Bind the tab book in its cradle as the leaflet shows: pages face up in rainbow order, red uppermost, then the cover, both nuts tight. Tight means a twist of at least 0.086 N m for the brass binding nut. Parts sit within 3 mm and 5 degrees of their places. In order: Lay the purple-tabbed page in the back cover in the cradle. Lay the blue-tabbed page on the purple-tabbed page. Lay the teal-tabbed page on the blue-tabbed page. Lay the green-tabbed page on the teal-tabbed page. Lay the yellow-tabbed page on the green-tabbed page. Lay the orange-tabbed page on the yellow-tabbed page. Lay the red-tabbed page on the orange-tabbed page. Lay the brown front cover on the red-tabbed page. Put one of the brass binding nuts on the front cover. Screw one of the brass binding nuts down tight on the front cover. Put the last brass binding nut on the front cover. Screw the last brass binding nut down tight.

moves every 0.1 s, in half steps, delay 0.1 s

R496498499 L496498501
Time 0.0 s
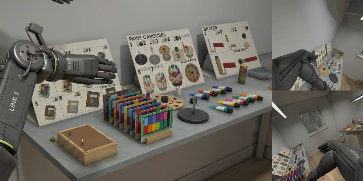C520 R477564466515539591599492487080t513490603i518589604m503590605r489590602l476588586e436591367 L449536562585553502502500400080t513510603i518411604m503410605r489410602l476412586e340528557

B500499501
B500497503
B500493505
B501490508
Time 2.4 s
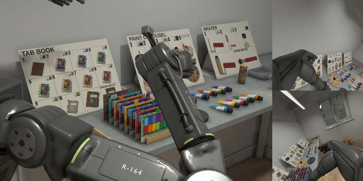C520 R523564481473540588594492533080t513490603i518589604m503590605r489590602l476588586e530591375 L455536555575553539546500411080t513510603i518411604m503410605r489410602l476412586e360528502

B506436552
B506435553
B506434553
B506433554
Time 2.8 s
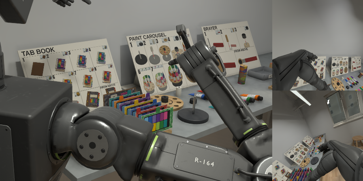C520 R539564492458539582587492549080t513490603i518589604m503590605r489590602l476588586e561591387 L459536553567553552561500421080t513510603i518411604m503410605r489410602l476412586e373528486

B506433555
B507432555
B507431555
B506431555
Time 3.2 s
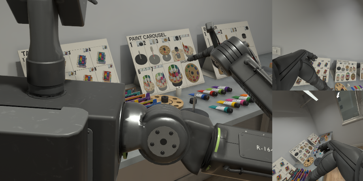C520 R551564505445539574577492563080t513490603i518589604m503590605r489590602l476588586e591591405 L462536552557553563574500432080t513510603i518411604m503410605r489410602l476412586e389528472

B506432555
B507432555
B507432555
B506432555
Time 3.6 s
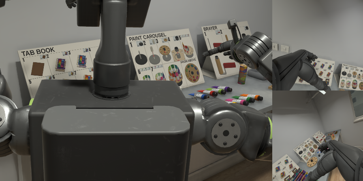C520 R561564520433539563566492575080t513490603i518589604m503590605r489590602l476588586e617591429 L466536551546553571584500446080t513510603i518411604m503410605r489410602l476412586e407528460

B506433554
B506434554
B506435553
B506436552
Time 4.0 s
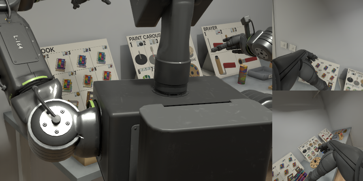C520 R569564537424539551552492585080t513490603i518589604m503590605r489590602l476588586e639591456 L469536551533553578592500461080t513510603i518411604m503410605r489410602l476412586e427528451

B506437550
B505439549
B505441548
B505442547
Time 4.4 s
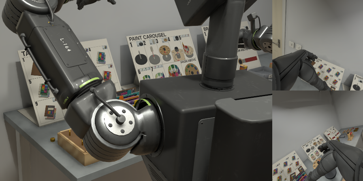C520 R573564553417539539539492592080t513490603i518589604m503590605r489590602l476588586e655591484 L473536552521553582597500475080t513510603i518411604m503410605r489410602l476412586e446528446

B505444545
B505446543
B504449542
B504451540
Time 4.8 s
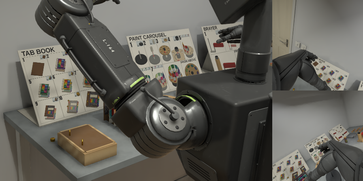C520 R575564568412539527526492596080t513490603i518589604m503590605r489590602l476588586e666591511 L475536553510553584599500489080t513510603i518411604m503410605r489410602l476412586e464528445

B504453538
B504455536
B503458534
B503461531
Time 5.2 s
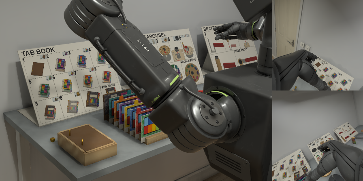C520 R574564580410539517515492599080t513490603i518589604m503590605r489590602l476588586e672591535 L477536554500553585600500500080t513510603i518411604m503410605r489410602l476412586e479528445

B502464529
B502467527
B502470524
B502473521
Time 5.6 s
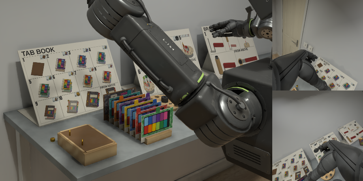C520 R573564589409539509506492599080t513490603i518589604m503590605r489590602l476588586e674591554 L479536555492553584600500509080t513510603i518411604m503410605r489410602l476412586e490528447

B501476519
B501480517
B501483514
B501486511
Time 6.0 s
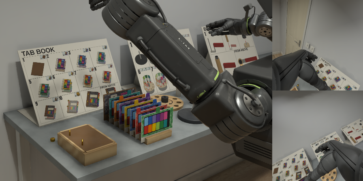C520 R572564596408539504500492600080t513490603i518589604m503590605r489590602l476588586e675591566 L480536556488553584599500514080t513510603i518411604m503410605r489410602l476412586e498528448

B501489509
B500493506
hold
hold
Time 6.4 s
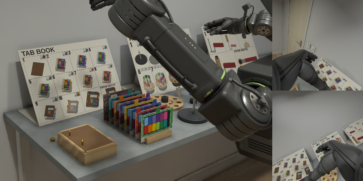C520 R572564598408539501498492600080t513490603i518589604m503590605r489590602l476588586e675591572 L480536556486553584599500517080t513510603i518411604m503410605r489410602l476412586e501528449

hold
hold
hold
hold
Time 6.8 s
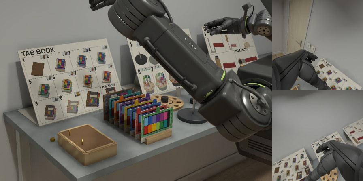C520 R572564598408540502498492600080t513490603i518589604m503590605r489590602l476588586e675591572 L480536556486553584599500517080t513510603i518411604m503410605r489410602l476412586e502528449

hold
hold
hold
hold
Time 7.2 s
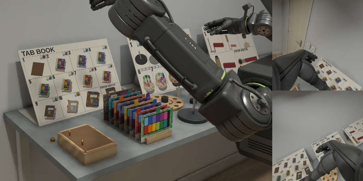C520 R572564598408539502498492600080t513490603i518589604m503590605r489590602l476588586e675591572 L480536556486553584599500517080t513510603i518411604m503410605r489410602l476412586e502528449

R498496499506498500500
R495492503518498496500
R491486504531496494500e492504506
R484480506544494491500e487504509
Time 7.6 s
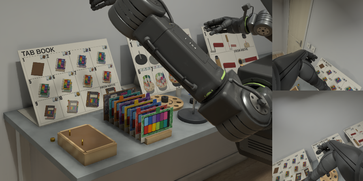C520 R571563598409541503497486599080t513490603i518589604m503590605r489590602l476588586e675591572 L480536556486553584599500517080t513510603i518411604m503410605r489410602l476412586e502528449

R480474507557492488500e485506510
R475470508573492484500e480504511
R471466507589494478500e480504513
R466462503602496473500e477504517
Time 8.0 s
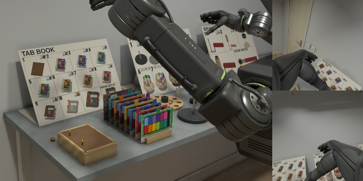C520 R567559601412545515490451587080t513490603i518589604m503590605r489590602l476588586e673592574 L480536556486553584599500517080t513510603i518411604m503410605r489410602l476412586e502528449

R463458498616498469500e473502518
R457454489630502464500e472500519
R454454479641506461500e468500520
R450454468654512458500e463498521
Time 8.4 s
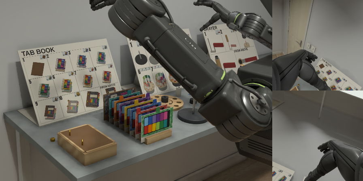C520 R561551602421540547474409533080t513490603i518589604m503590605r489590602l476588586e668591577 L480536556486553584599500517080t513510603i518411604m503410605r489410602l476412586e502528449

R448458455665518455500e463494521
R444464440675524455500e465488522
R441474426685528458500e463482521
R440488414693530460500e466478520
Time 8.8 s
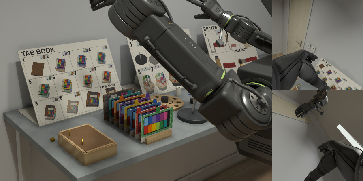C520 R552543595435493576448432449080t513490603i518589604m503590605r489590602l476588586e662590581 L480536556486553584599500517080t513510603i518411604m503410605r489410602l476412586e502528449

R440506406698530464500e466476518
R442528400703530467500e473468516
R445552403704526471500e476464514
R451576411703520475500
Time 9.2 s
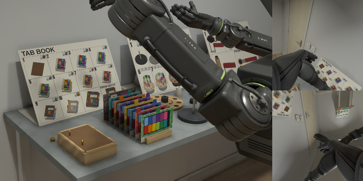C520 R541543578438430536429529436080t513490603i518589604m503590605r489590602l476588586e657585584 L480536556486553584599500517080t513510603i518411604m503410605r489410602l476412586e502528449

R459596427701514477500
R468614450696510478500e486458507 Le499502502
R478624475689504476500e491456504 Le499502504
R489628501678498475500e496458501
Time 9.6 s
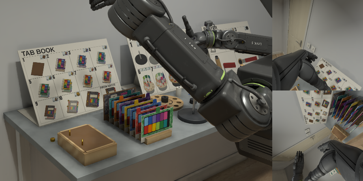C520 R534558564430439464433574505080t513490603i518589604m503590605r489590602l476588586e654579585 L480536556486553584599500517080t513510603i518411604m503410605r489410602l476412586e502528449

R500624523665494471500e494464500
R512614542651492470500e501466498
R518600557634490469500e499470498
R524584564618490469500e501470496
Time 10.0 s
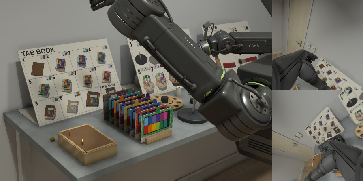C520 R534586568428520434442534574080t513490603i518589604m503590605r489590602l476588586e654572585 L480536556486553584599500517080t513510603i518411604m503410605r489410602l476412586e501528449

R526566565601490469500e503472497
R526550559584492473500e499480498
R522536549564494478500e501486498
R517524536546496483500e496488499
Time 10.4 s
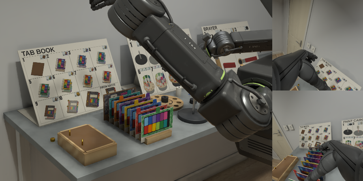C520 R539599581439566457440497580080t513490603i518589604m503590605r489590602l476588586e655568584 L480536556486553584599500517080t513510603i518411604m503410605r489410602l476412586e502528449

R513514522528498489500
hold
R502500501505500497500
hold
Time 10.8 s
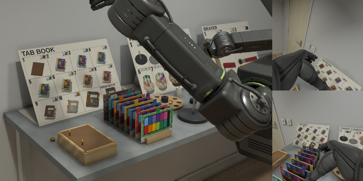C520 R541602585444576468438488578080t513490603i518589604m503590605r489590602l476588586e655566584 L480536556486553584599500517080t513510603i518411604m503410605r489410602l476412586e501528449

hold
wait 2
R502496494
R502496492
hold
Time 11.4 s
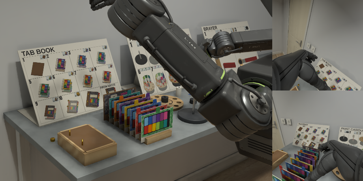C520 R541602585445577468438488578080t513490603i518589604m503590605r489590602l476588586e655566584 L480536556486553584599500517080t513510603i518411604m503410605r489410602l476412586e501528449

hold
hold
R495506503t500502501i500498501m500497500r500497500l500498501
R489512510t500508501i500492501m500492500r500492500l500494503
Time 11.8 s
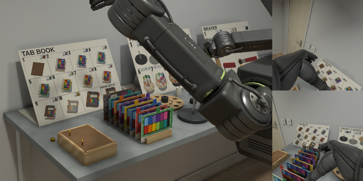C520 R541602585445577468438488578080t513490603i518589604m503590605r489590602l476588586e655566584 L480536556486553584599500517080t513510603i518411604m503410605r489410602l476412586e501528449

R486518513t500511501i500488501m500488500r500488500l500492504
R486518515t500512500i500488500m500488500r500488500
R488518515t500512500i500489500m500488500r500488500l500494503
R488518515t500512500i500489500m500488500r500488500l501491502
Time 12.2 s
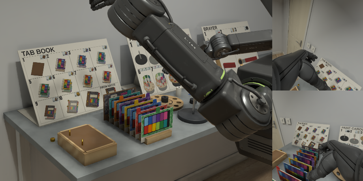C520 R539605588445577468438488578061t513502604i518576605m503577605r490577602l476580590e653566585 L480536556486553584599500517080t513510603i518411604m503410605r489410602l476412586e501528449

R488518515t500514500i500488500m500488500r500488500l501487502
R486518515t500513500i500489500m500488500r500488500l500486501
R486518515t500511500i500488500m500488500r500488500l500489500
R486518515t500509500i500488500m500488500r500488500l500490500
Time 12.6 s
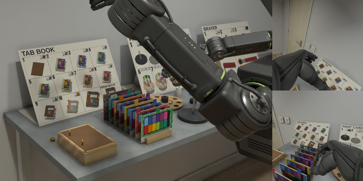C520 R536609591445577468438488577032t513517605i518562606m503562605r490562602l477565592e650566586 L480536556486553584599500517080t513510603i518411604m503410605r489410602l476412586e501528449

R488518515t500509500i500494500m500495500r500495500l500490500
R488518515t500503500i500495500m500495500r500495500l500495500
R488518513t500503500l500496500
R486518515t500502499i500496499m500498499
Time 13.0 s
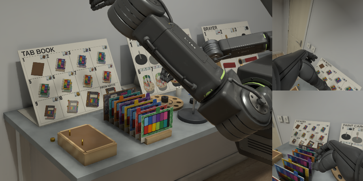C520 R534612594445577468438488578015t513525605i518553606m503553606r490553602l477555592e647567587 L480536556486553584599500517080t513510603i518411604m503410605r489410602l476412586e501528449

R486518515t501510497i500494498m500496499
R486516515t500502500i500500499m500499500
R488518515i500502501
R488518513i500503501
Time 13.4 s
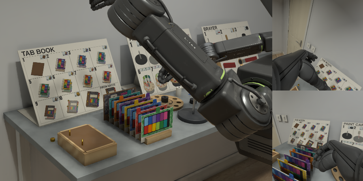C520 R531616597445577468438488578006t513530603i518549604m503550605r490551602l477554592e643568588 L480536556486553584599500517080t513510603i518411604m503410605r489410602l476412586e501528449

R487516511m500501500
R487516509t500499500
R488514505e481502503
R490514499e481504503
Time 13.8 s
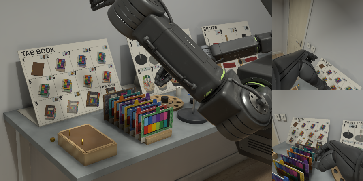C520 R529619600445577468438488577010t513528604i518551605m503551605r490551602l477554592e640569589 L480536556486553584599500517080t513510603i518411604m503410605r489410602l476412586e501528449

R491514496e481506503
R489512493
R490512491
R490512491
